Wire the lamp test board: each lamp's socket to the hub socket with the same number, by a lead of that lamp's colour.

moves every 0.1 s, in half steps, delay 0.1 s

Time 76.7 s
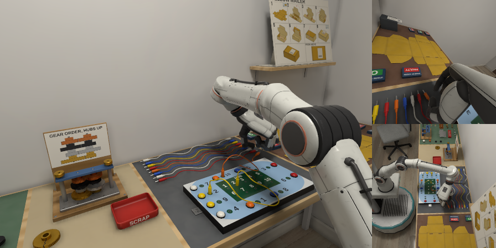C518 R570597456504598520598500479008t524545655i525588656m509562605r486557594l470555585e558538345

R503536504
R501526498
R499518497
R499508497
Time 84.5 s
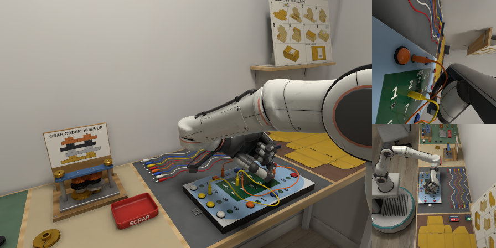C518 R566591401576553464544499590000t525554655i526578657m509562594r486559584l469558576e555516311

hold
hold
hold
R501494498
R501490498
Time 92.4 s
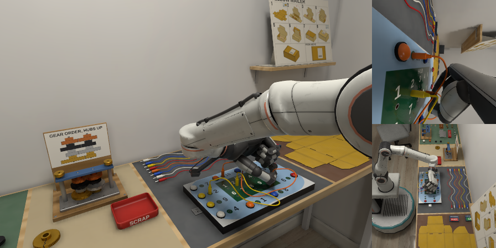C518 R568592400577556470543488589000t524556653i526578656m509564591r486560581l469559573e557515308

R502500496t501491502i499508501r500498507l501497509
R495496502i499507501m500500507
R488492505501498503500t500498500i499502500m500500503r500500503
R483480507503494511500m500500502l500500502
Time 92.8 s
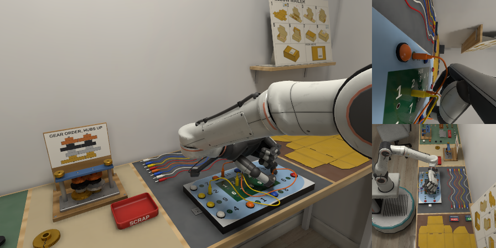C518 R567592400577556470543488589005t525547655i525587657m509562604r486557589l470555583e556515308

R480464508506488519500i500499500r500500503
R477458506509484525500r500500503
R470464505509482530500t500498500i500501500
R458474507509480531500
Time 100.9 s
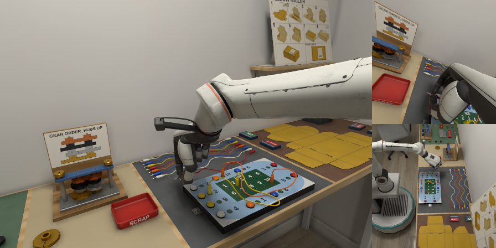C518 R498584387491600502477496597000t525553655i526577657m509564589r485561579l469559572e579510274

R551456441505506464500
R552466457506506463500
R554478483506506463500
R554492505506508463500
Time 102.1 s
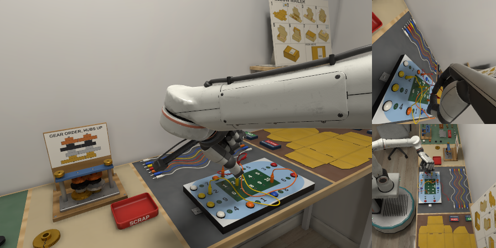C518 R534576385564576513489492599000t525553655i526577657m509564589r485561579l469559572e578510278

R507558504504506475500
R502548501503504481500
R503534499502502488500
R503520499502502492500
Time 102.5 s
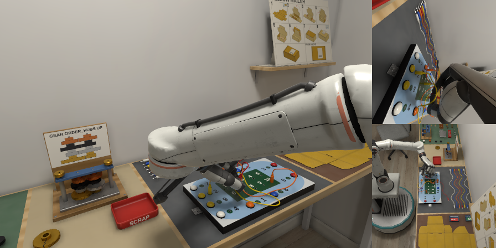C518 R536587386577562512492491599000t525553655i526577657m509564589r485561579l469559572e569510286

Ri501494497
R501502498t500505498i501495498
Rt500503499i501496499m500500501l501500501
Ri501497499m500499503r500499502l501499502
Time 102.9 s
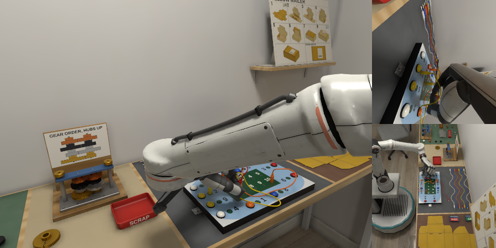C518 R537589386580559512493490599000t525553655i526577657m509564589r485561579l469559572e566510287

Rm500499504r500499503l501499503
Ri500496498m500499504r500499504l501499503
hold
hold
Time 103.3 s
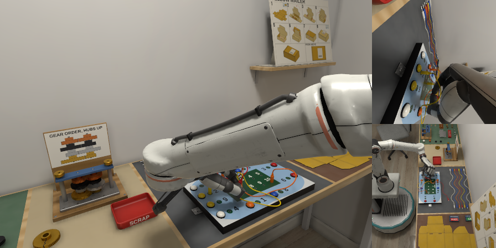C518 R537589386580559512493491599000t525553655i527577657m509563593r485560582l469558575e566510287

R502504501497500494500
R504508502492500489500
R503510504491502486500
R504508502491502486500
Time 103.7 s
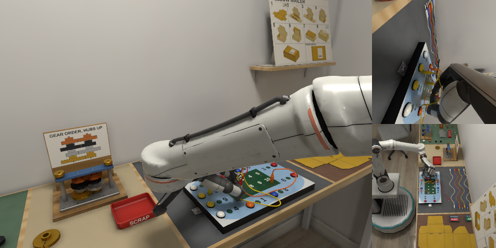C518 R537590386582556510492494600000t525553655i526576657m509563593r485560584l469558576e564510289

R502510501496500491500
R502508501
R501508498
R501508498
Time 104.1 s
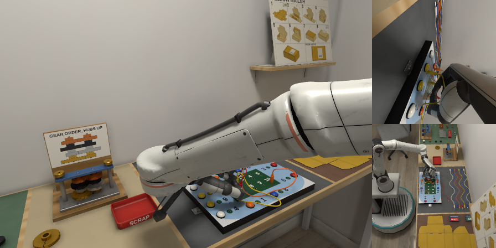C518 R537592386586551507493498600000t525553655i526576657m509563593r485560584l469558576e561511292

R500504500499500502500
R498500499498500504500
R498498499500500504500
R497498501500500504500
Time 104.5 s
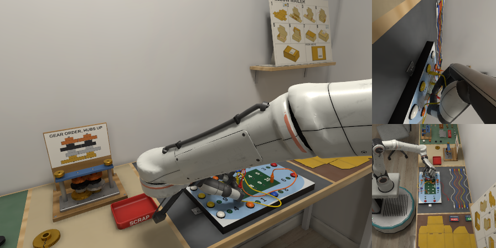C518 R537593386585552507493498600000t525552655i526577657m509563593r485560584l469558576e561511292

R498500499
hold
Rm500500501l501500501
hold
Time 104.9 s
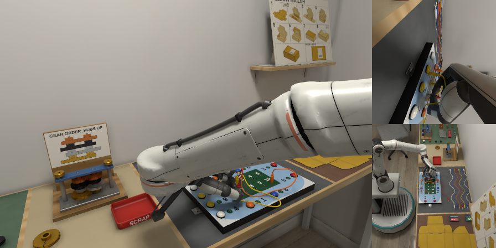C518 R536593386584554507493498600000t524552655i526577657m509563593r485560584l469558576e561511291

Rr500499501
Rm500500501
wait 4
R502500501
hold
hold
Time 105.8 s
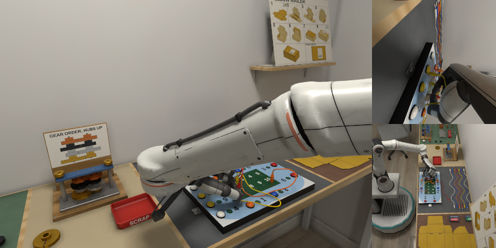C518 R536593386584554507493498600000t524552655i526577657m509562595r486559585l469558577e561511291

R501500498512500504500t501505498
R502502496520500506500t501507497i501493497m500500499r500501499l501500499
R502506496513500505500t501509496i502491495m500501497r500501497l500501498
R503510499506500501500t501511495i502490494l500501497
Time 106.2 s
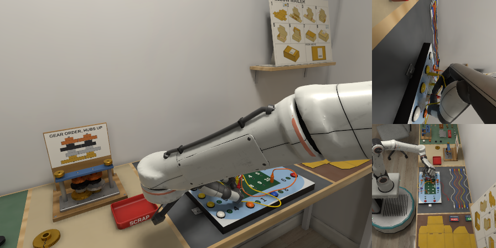C518 R536594386583555512493490599000t524553655i526577658m509562594r486559584l469558576e562511290

R503510499t502512494i502488493m500501497r500501497
R503508499500500500500t502514493i502487492m500501497r500501497l500501498
R502506501t503515492i503485491
Rt503517492i503484490
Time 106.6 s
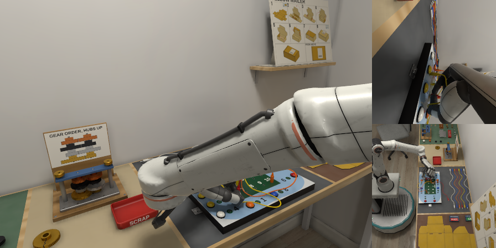C518 R536595386582555513493488599000t523553655i526577657m509564590r486560580l469559573e562511290

hold
hold
hold
R503502499t503514493i497485491m500499501r500500501l501499501
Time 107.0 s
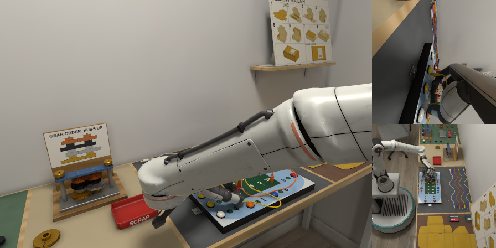C518 R536595386582555513493488599000t523554655i532576658m509564589r486561580l468560573e562511291

Rt502507496i496493494m500498507r500499502l500500503
R501502498t501499498i493505498m499499508r500497509l502496507
R501502498t501496499i491510499m499498512r500497512l501498506
R506490501t502495500i496509500m500499510
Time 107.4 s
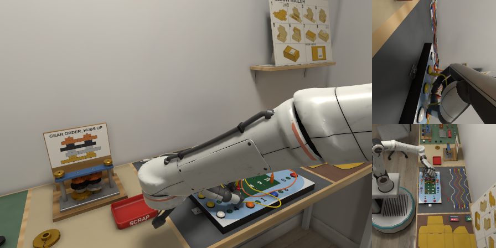C518 R536595386582555513493488599000t524553654i528578656m509562596r486558586l469557578e562511290

R509484500499500502500i498506501m500500507r500500506l500500502
R510482498i500501501l500500502
R510484498501500503500i500499500l500500502
R506490501t500501500l500500502
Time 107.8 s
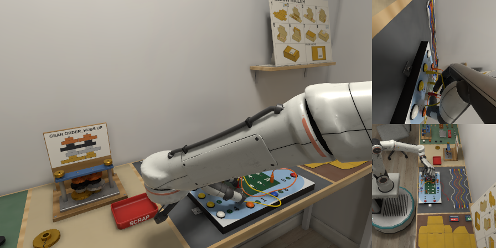C518 R538592386582556512493488599004t525548654i525586657m509562605r486557594l469556581e564510289

R504496502l500500502
Rl501500502
Rt499502500i500497500l501499502
Rt500504500i501495500
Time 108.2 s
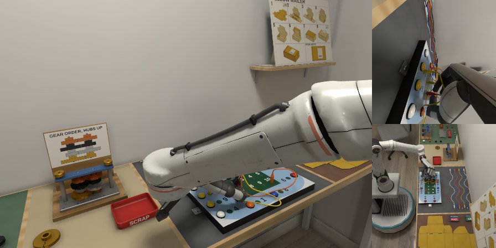C518 R538591386582556513493488599003t525549654i525585657m509562605r486557594l469556583e565510288

Rt500504500i501495500
Rt500504501i501495500
Rt500498500i500495500
Rt500499500i500499500
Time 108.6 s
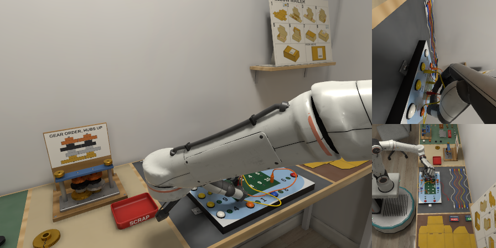C518 R538591386582556513493488599000t524553655i526580657m509562605r486557594l470556584e565510288

Rt501504498i501495497m500500499r500500498l500500499
Rt501510496i501491495m500500495r500500496l501500496
R503500499t502513494i502488493r500500496
R503504499i502489494m500500495r500500496l501501496
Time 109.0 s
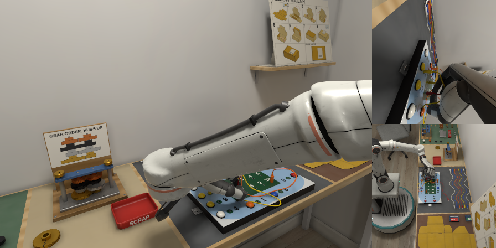C518 R538591386582556513493488599000t524553654i526577656m509562602r486557591l470556582e565510288

R503508499m500500496r500500496l501501496
R503512499m500500496r500500496
R504514497m500500496r500501496l500501497
R505516498498500499500m500500496r500501496l500501497
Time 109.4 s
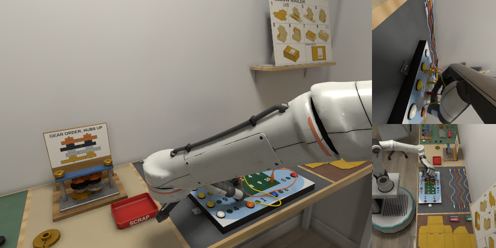C518 R538592386581557513493488599000t524555653i526577656m509562597r486557587l470557578e565510288

R505514498m500500496r499501496l500501497
Rm500500496r499501496l500501497
hold
Rt503510496m500501497r500502498l500501498
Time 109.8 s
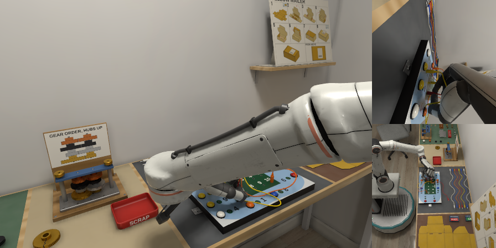C518 R538593386581557513493488599000t523555653i526577656m509562592r486558582l470558574e565510289

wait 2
R504508497t503509497i502491496m500501499r499502499
R504504497t503508497i502492496m500501500
R505502498t502504498i501495497m500500503r500500502l501499502
R505502498t501498500i499502499m500499508r501495505l501498504
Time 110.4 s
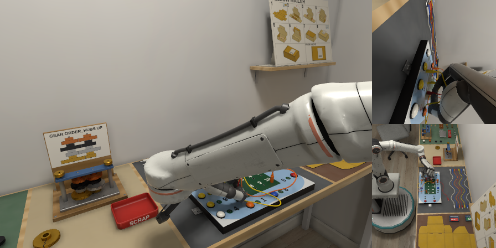C518 R538593386581557513493488599000t524555653i527578656m509564589r485561580l469559572e565510288

R503502499t501493501i499507501m500497512r500497512l501497510
Ri499508501m500499507r500498510l500498506
R496498500t501494501i499506501m500500503
R488490498499502502500t500498501m500500503r500500503l500500503
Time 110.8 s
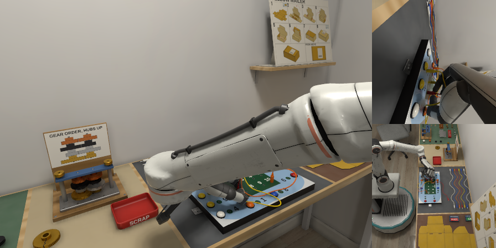C518 R539593386582556512493488599003t525549654i526585656m509562600r486557591l469556581e565510288

R479478498499508506500i499500500m500499505
R479466501498518512500i500499500m499500503
R487464507498524517500m499501503l501500502
R496466516500528518500t500498500i500502500
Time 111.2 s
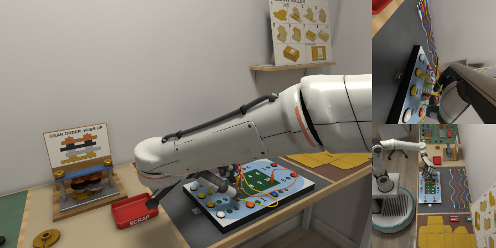C518 R534588385578562505503489599005t525547655i525586657m509561603r486557594l469556584e563511290

R507476526500528518500
R513484536502528519500
R517492540502528517500
R519492541504528518500
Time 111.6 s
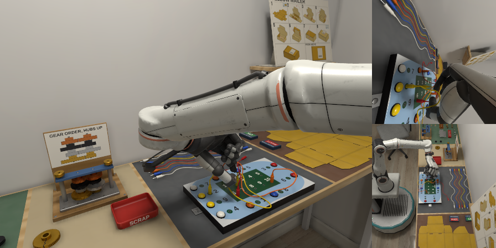C518 R535584391568573489526491596008t525546655i525588657m508562605r486557594l470556585e559512295

R519492541506530519500
R519492541507528517500
R519494541507528517500
R519494541510528516500
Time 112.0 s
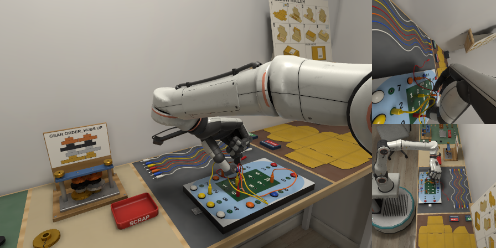C518 R538583400553582478548492588008t525545655i525588657m508562605r486557594l470556585e556514302

R519494541510530516500
R518494539511528514500
R520496540512528515500
R520496540512528515500
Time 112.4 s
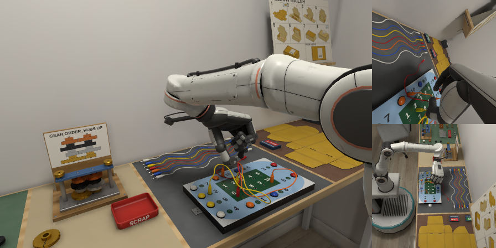C518 R541583408537589474567494574008t525545655i525588657m508562605r486557594l470556585e554516310

R520496540513528514500
R518498539514528512500
R516500538514530512500
R518500539516530513500
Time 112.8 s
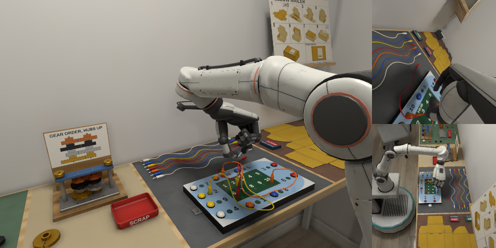C518 R544583418522595477583495556008t525545655i525588657m508562605r486557594l470556585e554519318

R518502539517528511500
R516502538518528509500
R516502538518530509500
R516504538516530508500
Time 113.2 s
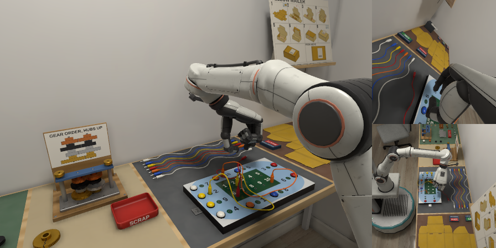C518 R547584427509598485593496536008t525545655i525588657m508562605r486557594l470556585e554523325

R518504539517530507500
R516504538520530506500
R516504538521530504500
R516506538519530503500
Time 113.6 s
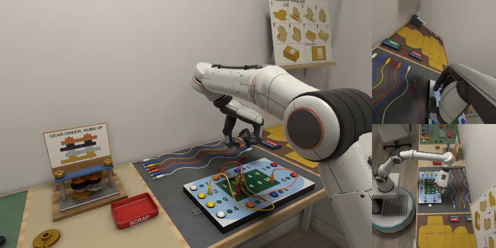C518 R550585436502600498599498512008t525545655i525588657m508562605r486557594l470556585e553527332

R514510534519530503500
R511518526520530501500
R506528514520528501500
R502536505518526500500
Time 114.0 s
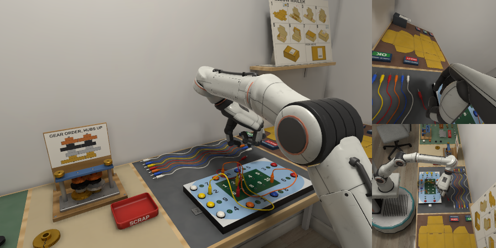C518 R553589444502599512599499489008t525545655i525588657m508562605r486557594l470556585e553532338

R500530500513520497500
R499522497507512499500
R501510498504506500500
hold
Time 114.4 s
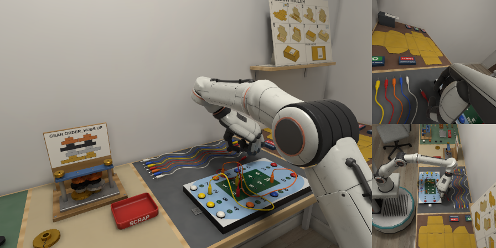C518 R552595445505598520597500476008t525545655i525588657m508562605r486557594l470556585e552533339

hold
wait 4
R500496496
hold
hold
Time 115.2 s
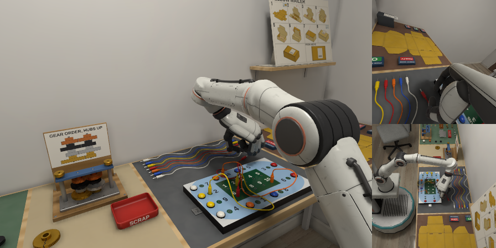C518 R553595445505598520597500476008t525545655i525588657m508562605r486557594l470556585e552533338

hold
R504502509
R510508519
R513520523
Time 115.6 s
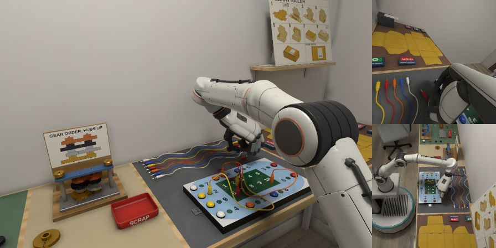C518 R553595446505598520597500476008t525545655i525588657m508562605r486557594l470556585e552533339

R511528522
R505534512
R503536504
R501528498
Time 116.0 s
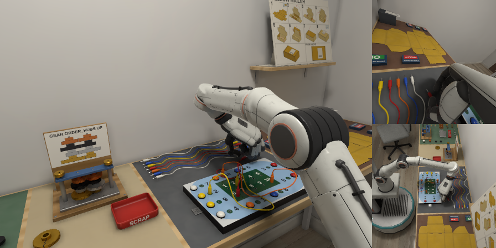C518 R555602450505598520597500476008t525545655i525588657m508562605r486557594l470556585e552537343

R499520497500502500500
R499512497
Rt500504500i500497500
Rt500506500i500495500
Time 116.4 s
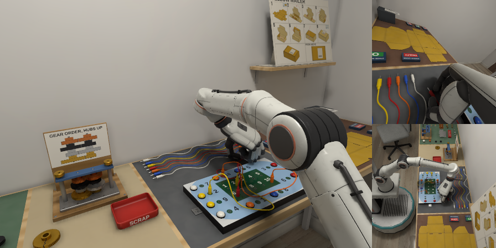C518 R555605450506598519597499475008t525545655i525588657m508562605r486557593l470556585e552538344

Ri501495500
R499510497504500502500i501494500
Rt500502500i501494500
Rt500502500i500494500
